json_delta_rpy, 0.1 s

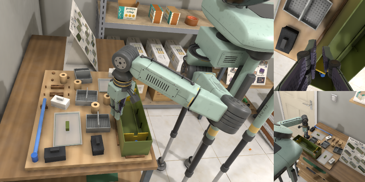R 589 153 153, 0 0 -100, -85 -53 0, 11. Base. Camera 730 754 779, -24 -74 -63, -97 18 16

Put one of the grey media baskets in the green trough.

{"arm": {"position": {"x": 6.9, "y": -4.9, "z": -4.1}, "rotation": {"roll": 0.0, "pitch": 0.3, "yaw": -4.1}}}
